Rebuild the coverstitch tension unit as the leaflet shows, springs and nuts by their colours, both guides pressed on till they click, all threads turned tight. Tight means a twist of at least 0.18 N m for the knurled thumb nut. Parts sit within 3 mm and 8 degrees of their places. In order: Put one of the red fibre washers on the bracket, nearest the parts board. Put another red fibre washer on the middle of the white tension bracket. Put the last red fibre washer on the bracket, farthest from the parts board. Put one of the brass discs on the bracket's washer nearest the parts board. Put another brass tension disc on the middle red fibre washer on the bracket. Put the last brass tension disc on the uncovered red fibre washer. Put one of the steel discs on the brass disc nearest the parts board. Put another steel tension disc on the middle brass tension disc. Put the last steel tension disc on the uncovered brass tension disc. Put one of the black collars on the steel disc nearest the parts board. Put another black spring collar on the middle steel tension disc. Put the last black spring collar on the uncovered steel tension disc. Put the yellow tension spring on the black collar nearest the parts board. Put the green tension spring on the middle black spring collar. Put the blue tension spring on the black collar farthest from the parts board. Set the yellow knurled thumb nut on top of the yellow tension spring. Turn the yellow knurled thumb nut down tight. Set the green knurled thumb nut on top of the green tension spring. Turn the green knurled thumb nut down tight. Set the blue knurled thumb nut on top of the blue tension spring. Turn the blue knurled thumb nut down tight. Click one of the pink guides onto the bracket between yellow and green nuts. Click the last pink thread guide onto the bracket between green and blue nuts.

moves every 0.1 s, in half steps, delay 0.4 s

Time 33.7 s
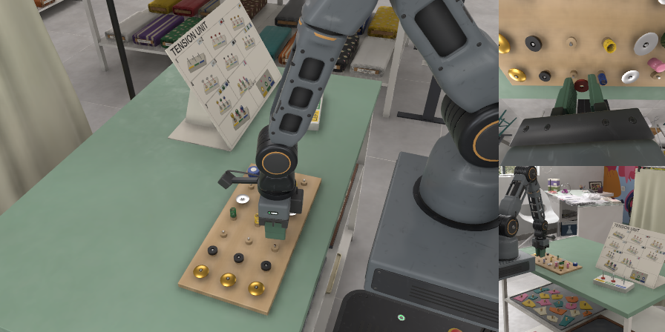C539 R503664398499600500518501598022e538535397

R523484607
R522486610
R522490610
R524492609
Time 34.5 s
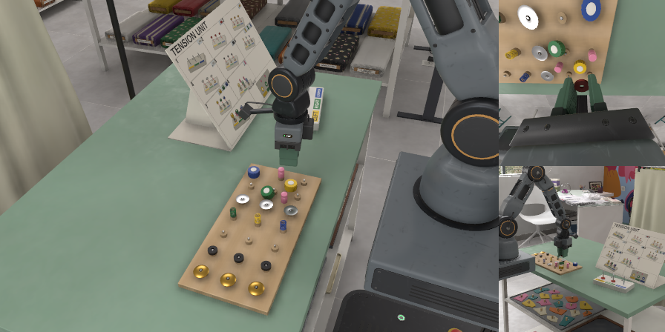C539 R512653444498600499518501598022e550532418

R524498609
R522498610
R523500612
R522500610502502499500
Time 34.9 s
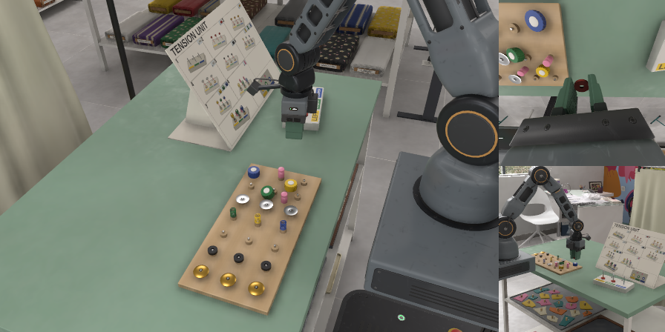C539 R517652467498600499518501598022e553535428

R524500609
R524502609
R524504609
R522504610
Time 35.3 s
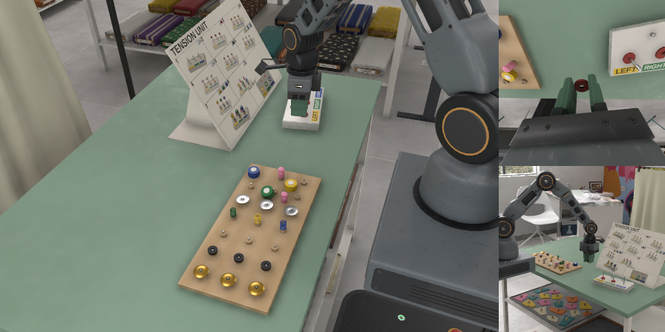C539 R522651490499600500518501598022e555542439

R522506610
R523508607
R521512604
R515516584
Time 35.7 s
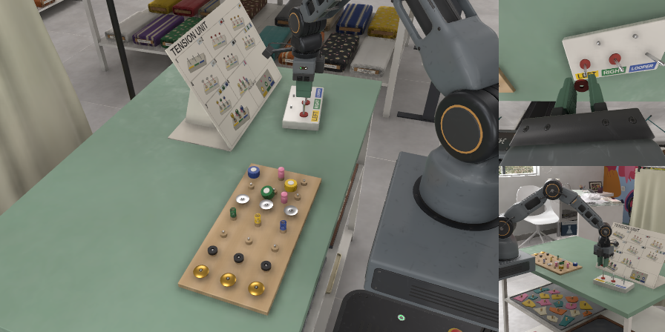C539 R527651512499600500519500598022e557552450

R510522555
R505518529
R501510511
hold
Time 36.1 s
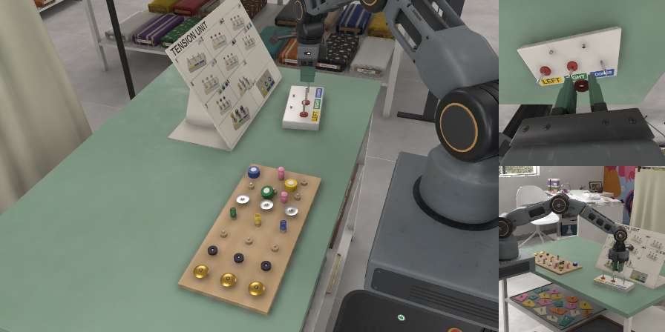C539 R531652535499600500519500598022e559570462

hold
hold
R500502500
R500504500
